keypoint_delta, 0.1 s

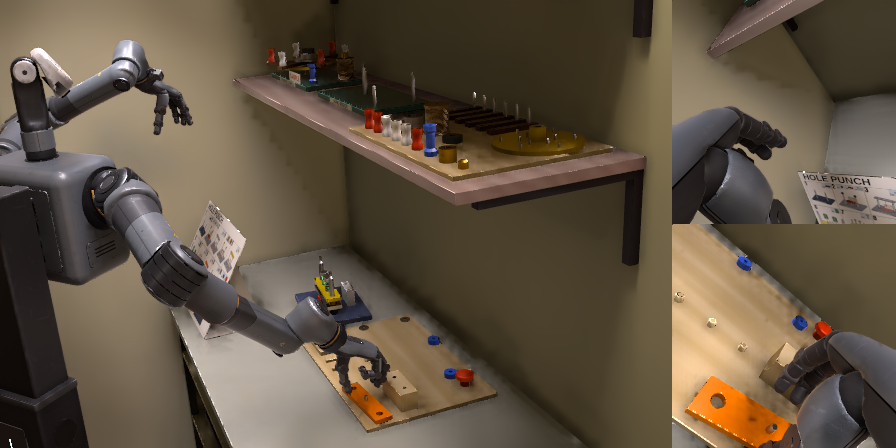R -10 899 1524, 3 100 2, 93 -3 38, 47, tips 17 15 124, 26 79 125, 6 78 125, -13 40 66. L -471 422 2106, 0 100 0, -49 0 -87, 96, tips 17 13 122, 29 -106 123, 6 -107 125, -18 -107 121. Base. Camera 1779, -2 33 94, 100 7 0

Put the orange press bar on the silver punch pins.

R501517500496500499504500502t500500500i500500500m500500500r500500500 L500500500
